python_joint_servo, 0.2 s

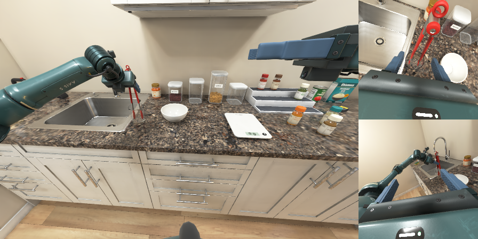R joints 59 45 -6 123 -72 66 5, 379 -125 1276, 31 95 -7, 94 -31 -11, 110. L joints 95 47 -74 89 -120 76 -134, 645 272 1103, 72 4 -69, 7 -100 1, 70. Torso joints 347. Camera 118 6 1295, 83 5 -55, 7 -100 0
right.servo_j([1.025, 0.777, -0.108, 2.142, -1.264, 1.150, 0.089])
right.gripper.move(0.110)
left.servo_j([1.651, 0.819, -1.290, 1.556, -2.092, 1.330, -2.342])
left.gripper.move(0.070)
torso.move(0.347)

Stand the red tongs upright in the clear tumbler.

left.servo_j([1.711, 0.861, -1.259, 1.651, -2.041, 1.429, -2.321])
